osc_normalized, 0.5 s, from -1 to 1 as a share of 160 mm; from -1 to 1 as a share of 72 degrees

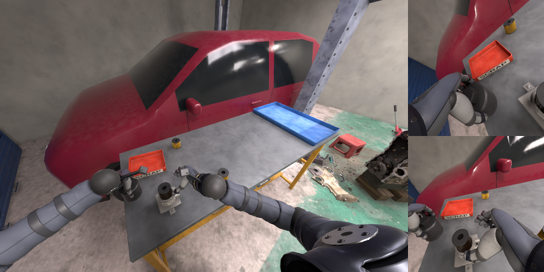R 482 -41 147, 23 66 -72, 95 -32 0, 74, tips 15 3 125, 21 91 126, 4 91 125, -12 92 122, -27 92 108. L 558 149 109, 0 0 -100, -100 -10 0, 69, tips 15 -6 125, 22 -89 125, 4 -90 125, -12 -84 122, -28 -85 109. Base. Camera 131 -31 656, 73 -29 -62, -36 -93 0

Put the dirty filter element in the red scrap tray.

[0.062, 0.167, -0.195, 0.000, 0.000, 0.000, -0.29, 0.000, 0.023, -0.001, 0.000, -0.029, 0.000, 0.001, -0.027, 0.000, 0.000, -0.024, 0.000, 0.000, -0.020, 0.012, 0.000, 0.000, 0.000, 0.000, 0.000, 0.000, -0.12, 0.000, 0.000, 0.000, 0.000, 0.000, 0.000, 0.000, 0.000, 0.000, 0.000, 0.000, 0.000, 0.000, 0.000, 0.000, 0.000, 0.000, 0.000]
